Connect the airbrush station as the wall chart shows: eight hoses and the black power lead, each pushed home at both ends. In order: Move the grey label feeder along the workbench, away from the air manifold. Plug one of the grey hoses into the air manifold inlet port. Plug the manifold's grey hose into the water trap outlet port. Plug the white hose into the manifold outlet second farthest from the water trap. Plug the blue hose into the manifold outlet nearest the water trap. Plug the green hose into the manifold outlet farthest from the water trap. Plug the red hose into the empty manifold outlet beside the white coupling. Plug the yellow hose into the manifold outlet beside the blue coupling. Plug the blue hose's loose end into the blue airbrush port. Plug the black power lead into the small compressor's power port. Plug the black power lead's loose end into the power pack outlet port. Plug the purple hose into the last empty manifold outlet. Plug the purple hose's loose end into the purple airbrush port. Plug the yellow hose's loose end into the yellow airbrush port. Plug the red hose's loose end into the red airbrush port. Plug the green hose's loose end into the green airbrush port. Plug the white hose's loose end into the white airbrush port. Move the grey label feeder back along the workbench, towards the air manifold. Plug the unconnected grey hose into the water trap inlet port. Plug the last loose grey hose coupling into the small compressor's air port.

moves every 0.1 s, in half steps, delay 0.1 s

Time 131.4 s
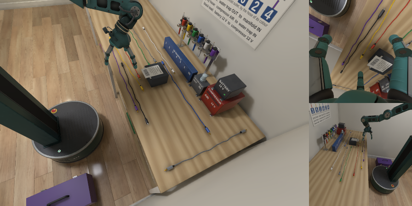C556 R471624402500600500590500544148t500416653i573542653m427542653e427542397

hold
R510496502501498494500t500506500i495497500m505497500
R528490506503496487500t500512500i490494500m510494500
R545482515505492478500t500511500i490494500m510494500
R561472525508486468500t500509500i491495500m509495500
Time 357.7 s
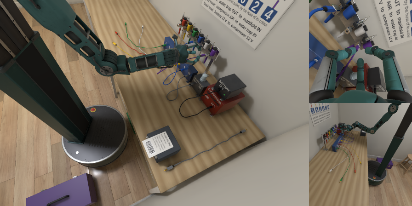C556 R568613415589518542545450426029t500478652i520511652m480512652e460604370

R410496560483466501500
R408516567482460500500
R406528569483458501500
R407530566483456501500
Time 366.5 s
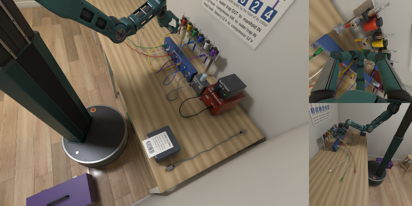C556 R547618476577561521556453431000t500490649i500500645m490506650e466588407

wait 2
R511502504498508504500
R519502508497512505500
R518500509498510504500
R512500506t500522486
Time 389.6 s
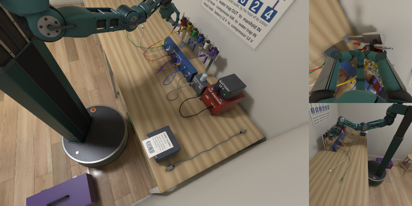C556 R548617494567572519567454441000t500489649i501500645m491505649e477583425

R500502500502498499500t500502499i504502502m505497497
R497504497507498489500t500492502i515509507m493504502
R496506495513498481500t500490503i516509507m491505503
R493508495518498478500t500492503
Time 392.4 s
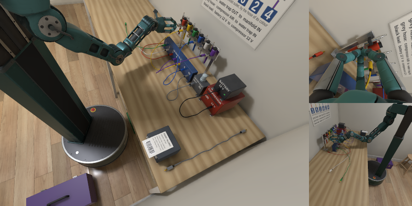C556 R545621492589518541544451425000t500493654i507504654m493504654e459623408

R513498507t500506497i494496496m506496496
R513498507
R512500506
R511498504
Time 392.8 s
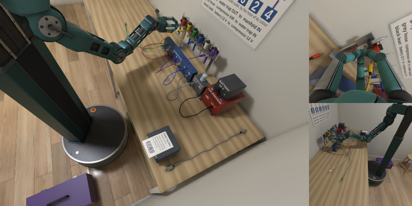C556 R548621493589518541544451425000t500493653i507504652m493504653e461621409

R514498504t500505497i495497498m506497497
hold
Rt500519489i479488485m522487484
Rt500532476i465480465m537479464
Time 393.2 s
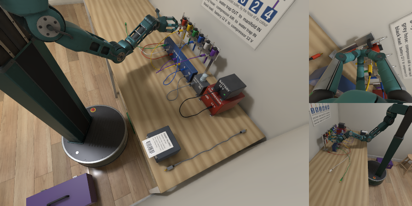C556 R548621493589518541544451425000t500493653i506504652m493504653e462620410

Rt500539467i458476451m543475450
Rt500538469i459476453m541476452
R506500501t500526479i468482469m532482468
R500500497t500503494i493496492m508496491
R497502497t500485500i512507501m488507500
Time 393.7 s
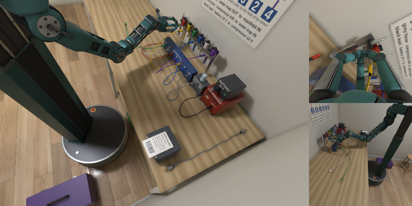C556 R548621494589518541544451425000t500494652i505503651m495503652e462620410

R492502496t500483501i515508501m486508501
R488498494i513508503
R483496495
R472498494m497502501
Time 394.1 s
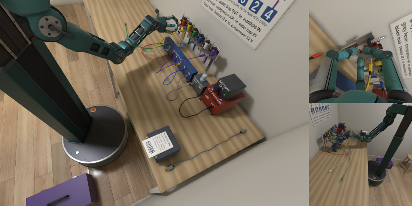C556 R547621493589517541544451425025t500478652i517510652m483510652e461622409

R458496496498500501500
R441492497498500510500
R430490503495502519500
R433504516489508534500
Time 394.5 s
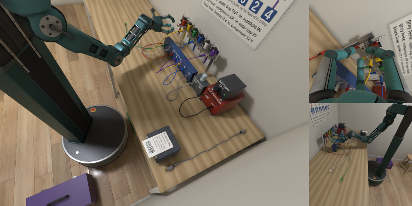C556 R538620492589520541546452425030t500477652i520511652m480511653e456625408

R444526530484512547500
R455556537481514549500
R462578533482512541500
R472584523486510530500
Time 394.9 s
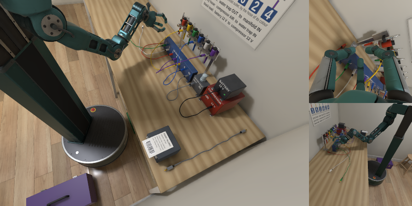C556 R526626497581549531553459426030t500477652i520512653m480512653e455619416

R480580514492506519500
R489570506496504511500
R494562502
R497548503500500503500
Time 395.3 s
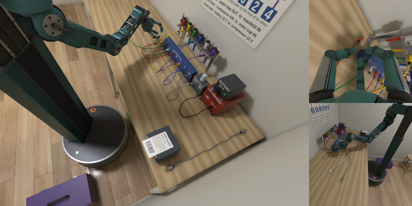C556 R521644500574563523555462426030t500477652i520512653m480512653e455617419

R497536500
R499518498
hold
hold
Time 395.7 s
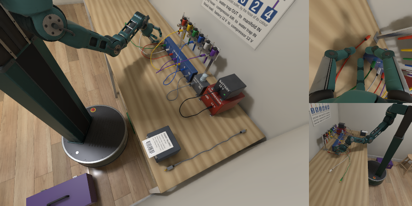C556 R521651500573564522556462426030t500477652i520512653m480512653e454618418

hold
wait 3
R517514505499502498500
R532526510499506498500
R537530511
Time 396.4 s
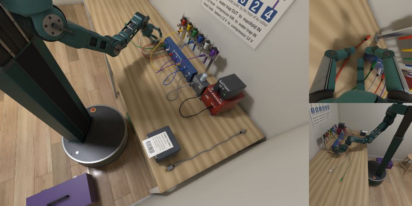C556 R522652500574564522555462426030t500477652i520512653m480512653e455617419

R533526509500502500500
R524518504
R513510503t500502500i497499500m503498500
R504508502t500505500i496497500m505497500
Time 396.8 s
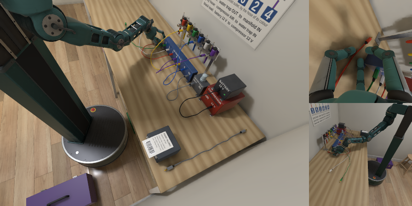C556 R529658502574564520553461425030t500477652i520512653m480512653e459611422

R501506502i495497500
R500506500t500504500i495497500m505497500
R502506499t500504501i495497500m505497500
R500506497t500504501i495497500m505497500
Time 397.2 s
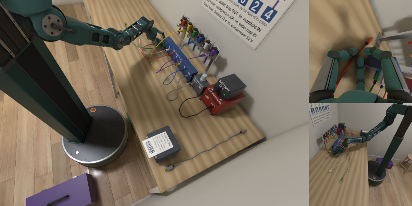C556 R529659503574564520553461425019t500482652i515509653m485509653e459610423

R500506497t500504501i495497500m505497500
Rt500501500i498499499m502499499
R500504500t500504498i494497497m506497497
Rt500507497i490494495m510494495
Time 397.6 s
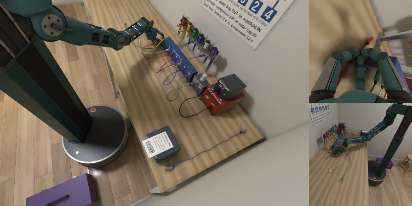C556 R529660502574564520553462425007t500488652i510506653m490506653e459610423

Rt500508496i489494494m511494494
hold
Rt500503499i495497497m505497497
Rt500501500i497498498m503498498
Rm504498498
Rt500502499i496498498
Ri495497498
R497500500m505497498
R483500495t500503499i495497497m505497497
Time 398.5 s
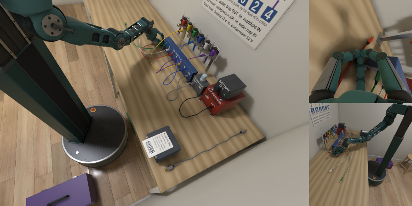C556 R529660502574564520554461425000t500491651i507504651m494504651e459610423

R466500489t500504498i494496496m506496496
R452500485t500505498i493496496m508496496
R449498485500502500500t500502501i498499501m502499501
R449500485
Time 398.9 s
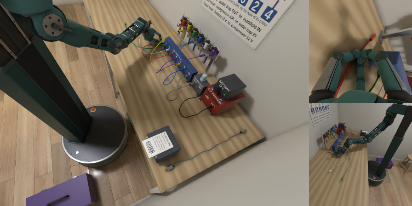C556 R523660501574564520554462425000t500492651i507504651m494504651e455616420

R449500485t500503501i497498501m504498501
R455500485t500505500i495497500m505497500
R463500489t500499499i501501499m498501499
R479500494t500492499i506503498m493504498
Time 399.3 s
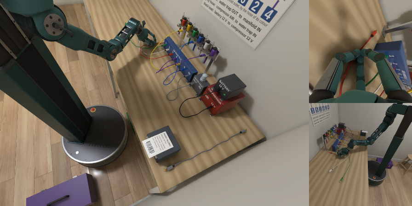C556 R513660497574564520553462424000t500492654i507504654m493504655e448624415

R492498499t500484498i511506498m487508497
R500496500i512507499m488507499
R500496500t500489500
R500496500t500492501
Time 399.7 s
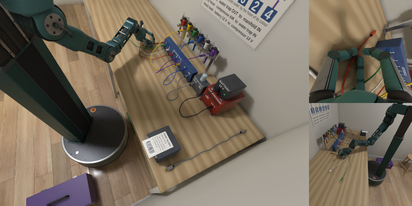C556 R510659497574564519553461424021t500481651i516509652m483510652e446625414

R501492502
R507484502500502500500
R515478506500506500500t500499501
R522476511500510500500t500503500
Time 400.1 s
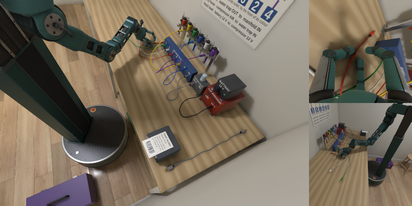C556 R510657497574564519553461424033t500473652i520512652m480512652e447624415

R526478513500512500500
R524486511500510500500t500503500
R520492509500508500500
R511496504
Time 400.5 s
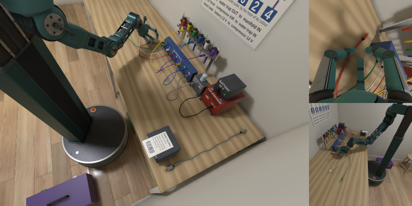C556 R515653499575564513547461421031t500476652i520512652m480512652e450619419

hold
hold
R501486502
R504470502500502500500
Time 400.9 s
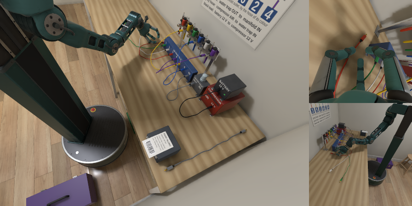C556 R516653499576564512545461420030t500477652i520512652m480512652e450618421

R512458506
R522458511500502500500
R534466516500502500500
R540478517500504500500
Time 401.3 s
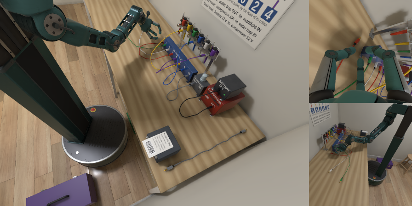C556 R520644501576564511544461419030t500477652i520512652m480512652e452614423

R537486517
R529488513
R515492506
hold
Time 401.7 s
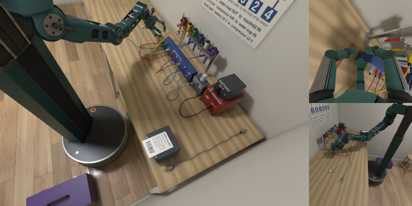C556 R527642504576564510543461418030t500477652i520512652m480512652e457606427

R500500500
hold
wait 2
R500510500e500510500
R499526498e500526500
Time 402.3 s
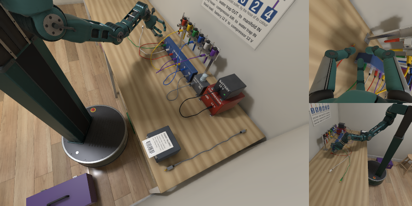C556 R527641504576564510543461418030t500477652i520512652m480512652e458605428

R499540498e500538500
R500544500e500540500
R501536502e501538502
R500520500e501526502
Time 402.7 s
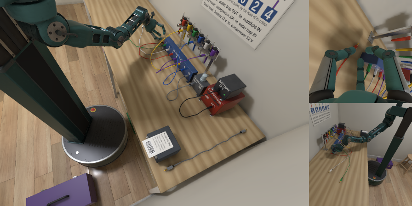C556 R527649504576564510543461418030t500477652i520512652m480512652e457612427

R500504500
hold
hold
hold
